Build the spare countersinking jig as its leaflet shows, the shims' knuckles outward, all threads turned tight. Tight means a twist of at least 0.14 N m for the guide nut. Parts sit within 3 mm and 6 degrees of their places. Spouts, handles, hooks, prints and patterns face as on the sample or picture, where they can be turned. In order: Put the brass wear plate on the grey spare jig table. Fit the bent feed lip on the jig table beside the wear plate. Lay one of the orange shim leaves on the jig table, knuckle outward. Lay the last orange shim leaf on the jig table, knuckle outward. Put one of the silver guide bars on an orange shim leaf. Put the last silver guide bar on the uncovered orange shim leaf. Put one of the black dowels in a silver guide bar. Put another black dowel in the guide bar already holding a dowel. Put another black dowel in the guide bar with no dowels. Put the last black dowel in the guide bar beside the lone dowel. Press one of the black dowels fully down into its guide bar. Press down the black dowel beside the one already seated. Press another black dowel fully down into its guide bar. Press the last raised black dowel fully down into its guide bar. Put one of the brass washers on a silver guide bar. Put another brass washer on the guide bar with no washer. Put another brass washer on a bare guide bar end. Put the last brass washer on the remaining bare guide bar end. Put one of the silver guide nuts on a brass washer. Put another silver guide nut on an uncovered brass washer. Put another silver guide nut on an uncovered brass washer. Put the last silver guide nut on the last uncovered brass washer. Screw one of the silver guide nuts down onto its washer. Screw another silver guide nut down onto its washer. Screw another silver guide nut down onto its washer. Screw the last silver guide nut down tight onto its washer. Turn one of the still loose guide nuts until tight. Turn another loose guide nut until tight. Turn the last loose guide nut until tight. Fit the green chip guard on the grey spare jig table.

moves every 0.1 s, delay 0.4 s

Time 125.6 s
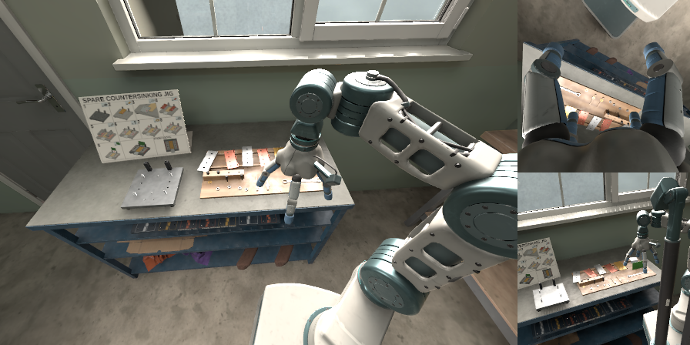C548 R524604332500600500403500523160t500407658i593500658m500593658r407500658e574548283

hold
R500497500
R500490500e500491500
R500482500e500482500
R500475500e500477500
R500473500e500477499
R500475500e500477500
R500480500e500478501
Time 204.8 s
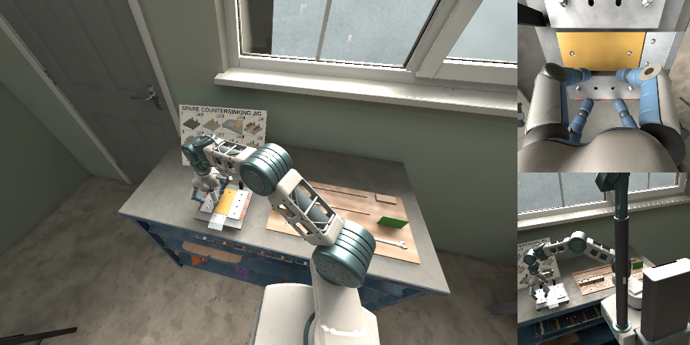C548 R450668370500600500414500448068t500456657i543500657m500543657r457500657e504581328

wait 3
R501491500t500509500i492500500m500492500r508500500
R502480499t500513500i488500500m500488500r512500500
R505468499t500513500i488500500m500488500r512500500
R511460499t500513500i488500500m500488500r512500500
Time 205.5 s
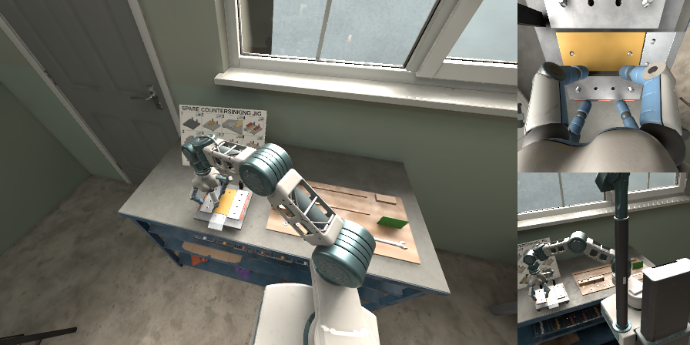C548 R450668370501600500414500449076t500453658i548500657m500547657r452500658e504581328

R524458498t500513500i488500500m500488500r512500500e525480492
R536462496t500513500i488500500m500488500r512500500
R547472494t500506500i488500500m500488500r512500500
R553484494t500504500i495500500m500495500r506500500
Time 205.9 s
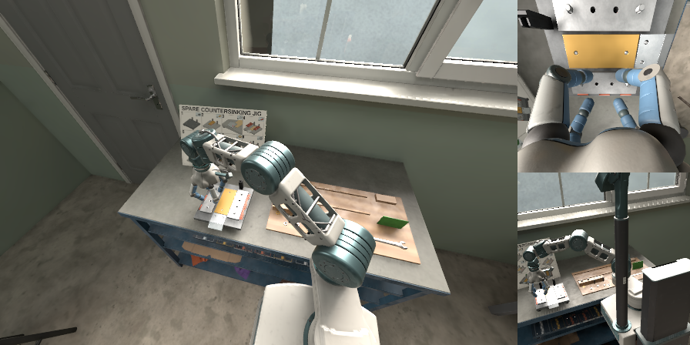C548 R451660370501600500414500448055t500464658i538500657m500538657r462500658e506578327

R556495494499500500500i495500500m500495500r505500500
R557501494t500505498i496500498m500496498r505500498
R557505493t500501500i499500500m500499500r501500500
R557507493i499500500m500499500r501500500
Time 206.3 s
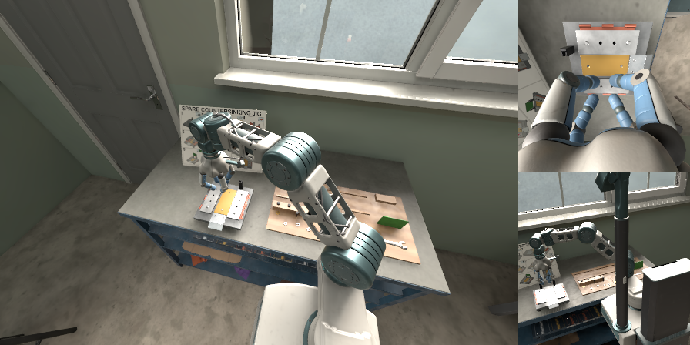C548 R467644368500600501414500449026t500478658i524500658m500523658r476500658e524566321

R557509493500499500500
R556509494t500499500
R550510494
R542511495
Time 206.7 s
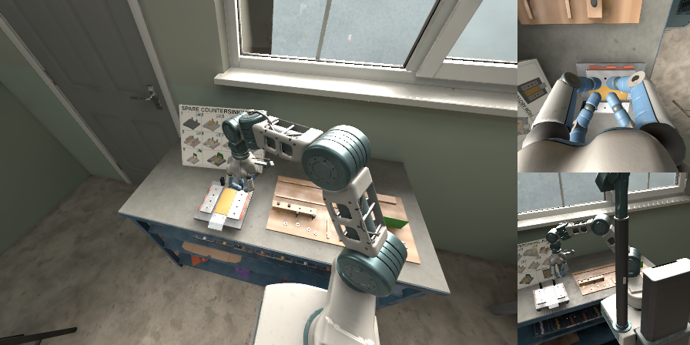C548 R488644366500600500414500449019t500481657i520500657m500520657r480500657e538561316

R529512497
R518511498
R508508499
hold
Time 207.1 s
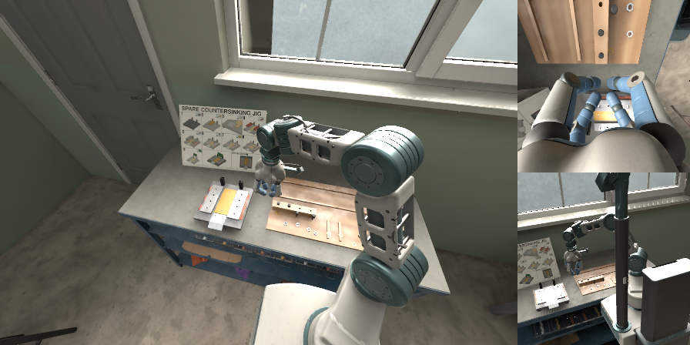C548 R512648363499600500415500448021t500480658i520500657m500520657r480500657e553557310

hold
hold
hold
hold
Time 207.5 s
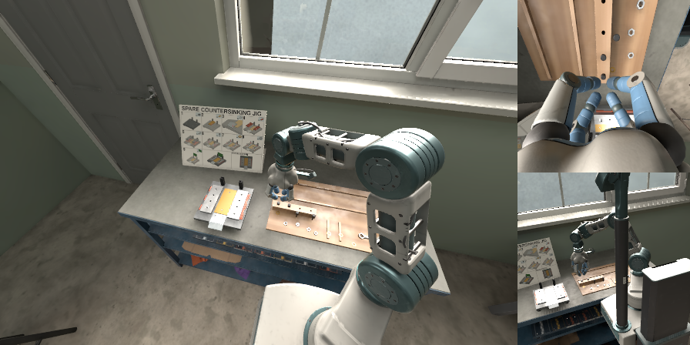C548 R521653362500600500415500448021t500480658i520500657m500520657r480500657e557556308

hold
R500507501
R499516501
R499521501e496508507
R500522500e496511508
R501520500
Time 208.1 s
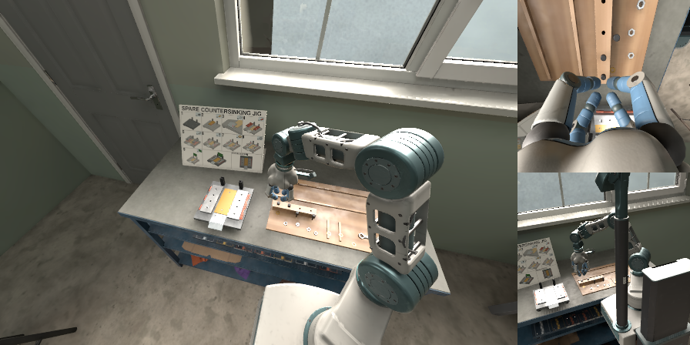C548 R521653362500600500415500448021t500480658i520500657m500520657r480500657e557556308

R500518500
R500514499
R500508499
R500503500
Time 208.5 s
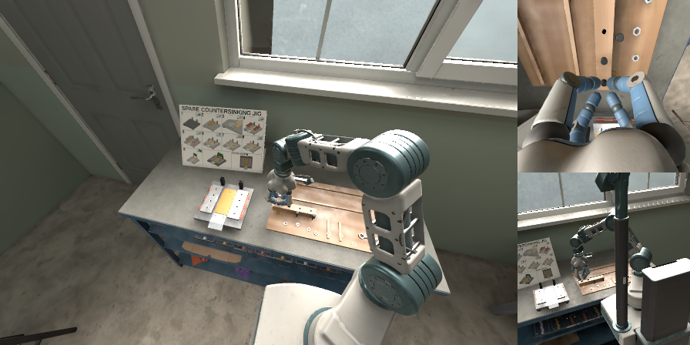C548 R520663363500600500415500448021t500480658i520500657m500520657r480500657e555560312

hold
hold
R500501500t500505500i495500500m500496500r505500500
hold
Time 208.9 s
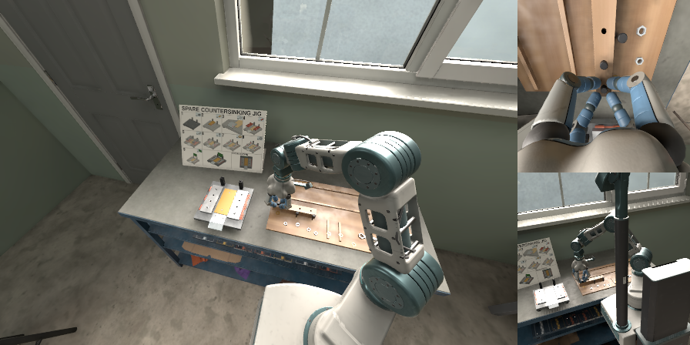C548 R520667362500600500415500448021t500480658i520500657m500520657r480500657e554561313

Rt500505500m500495500r505500500
Rt500505500i495500500m500495500r505500500
Rt500505500i495500500m500495500r505500500
Rt500505500i495500500m500498500r505500500
Rt500503498i496500497m500495497r505500497
Rt500507495i489500493m500488493r512500493
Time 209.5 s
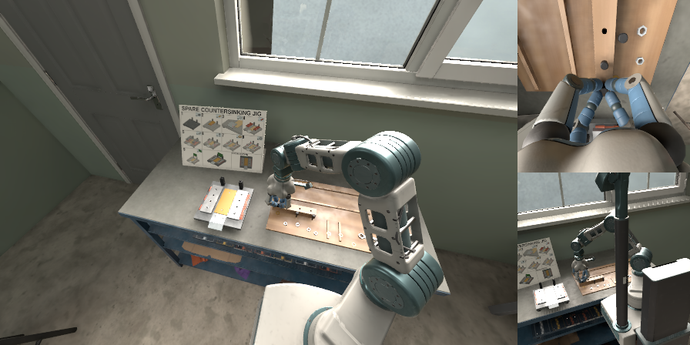C548 R520667363500600500415500448012t500485658i516500657m500516657r485500657e554561313

Rt500511493i482500489m500482489r518500489
Rt500511493r518500489
Rr517500490
hold
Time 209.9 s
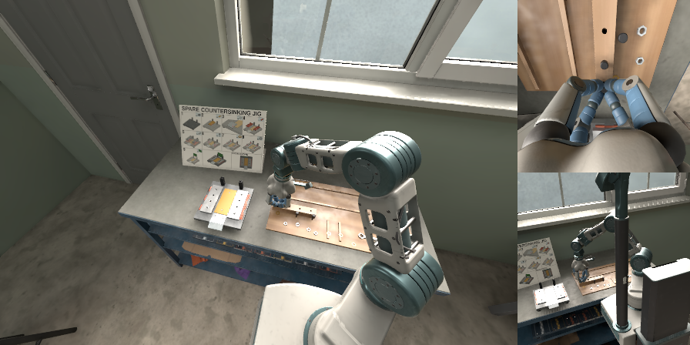C548 R520667363500600500415500448009t500487658i514500658m500515658r487500658e554561313

hold
R500493500
R500485500
R499479500
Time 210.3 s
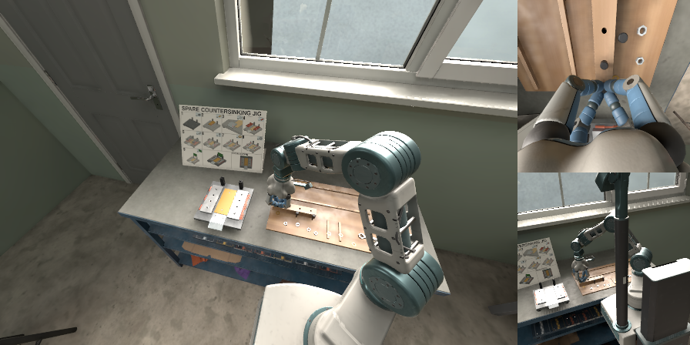C548 R520667362500600500415500448006t500488656i513500657m500513657r488500657e554561313

R497478501
R485481502500499500500
R472486503
R459491504500498499500
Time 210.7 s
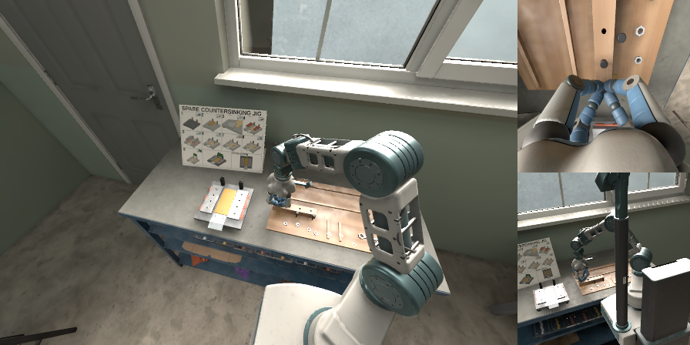C548 R520664362500600500415500448006t500488656i513500657m500513657r488500657e555560312

R451494505500497499500
R447495506500496500500
R447496506500497501500
R452499505500498500500
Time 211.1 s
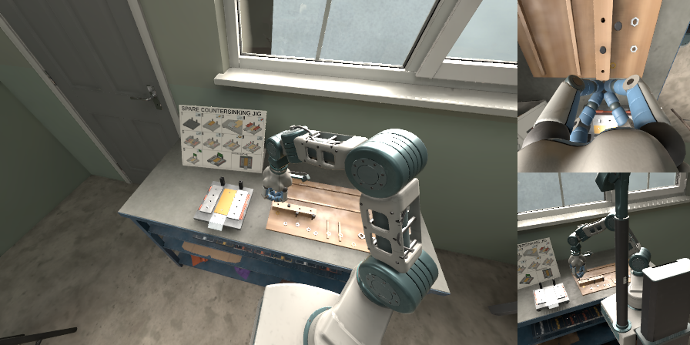C548 R514656363500600500415500447006t500488656i513500657m500513657r488500657e553559311

R460502504500498500500
R471505503
R483508502501499501500
R493506501
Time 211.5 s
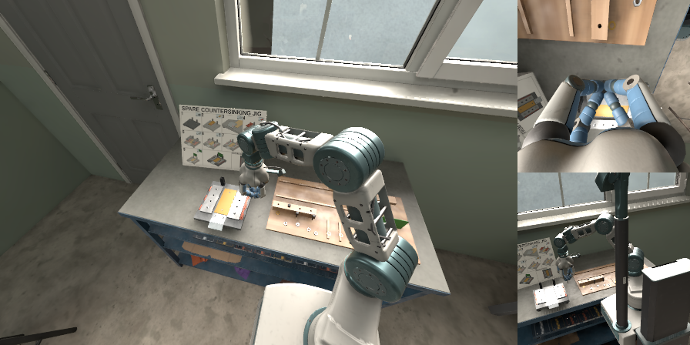C548 R493654365500600500418500443006t500488656i513500657m500513657r488500657e539562317

Rt500510495
hold
hold
hold
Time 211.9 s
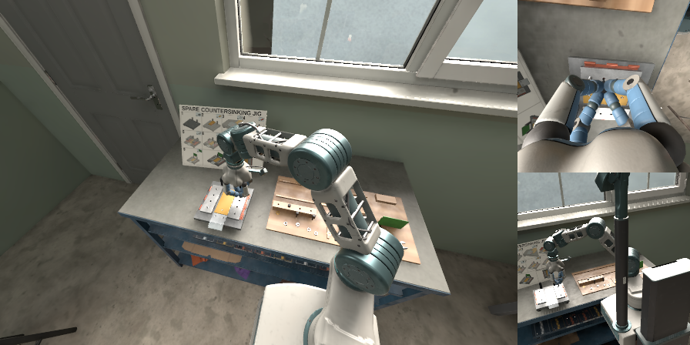C548 R479656367500600500419500442006t500488656i513500657m500513657r488500657e529566321

hold
hold
R500504500
R500508500
R500509500
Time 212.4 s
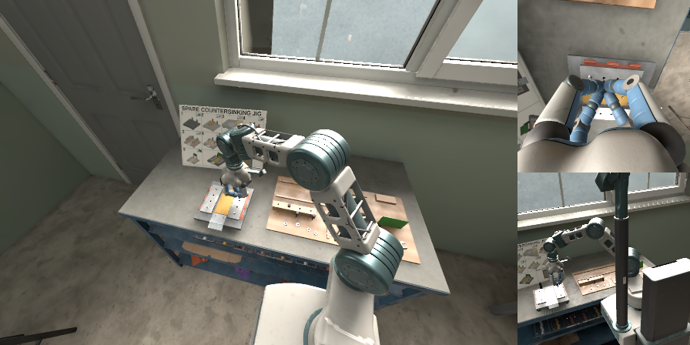C548 R479657367500600500419500441007t500488657i513500657m500513657r488500657e529566321

R500509500
R500508499
R500506500
R500503500
hold
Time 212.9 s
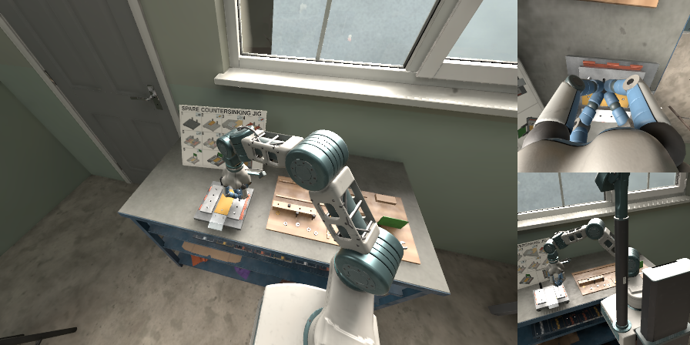C548 R479660367500600500419500441007t500488657i513500657m500513657r488500657e529567321

hold
R501504500
R501507500
R501508500
